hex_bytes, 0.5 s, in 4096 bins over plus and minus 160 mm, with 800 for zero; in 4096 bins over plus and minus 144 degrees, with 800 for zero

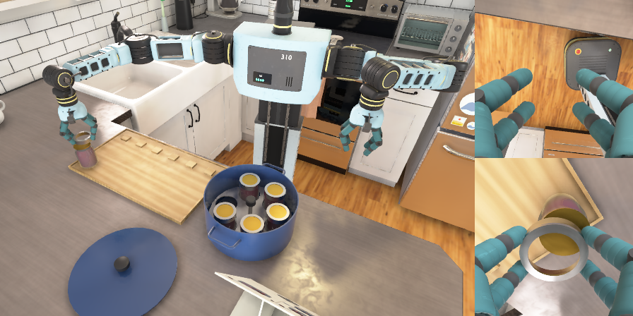R -542 627 879, 2 100 0, -92 1 -40, 47, tips 20 -31 130, 19 32 131, -19 32 131, -19 -32 131. L 352 534 707, 0 100 0, -94 0 35, 38, tips 18 27 131, 19 -27 131, -19 -27 131, -19 27 131. Base. Camera 754, 0 64 77, 100 -1 0

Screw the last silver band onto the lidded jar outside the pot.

81882E8007FE7FC7E2B638008008008008008008008008008008008007F67FD7FE800800800A94800800800800800800800800800800800800800800800
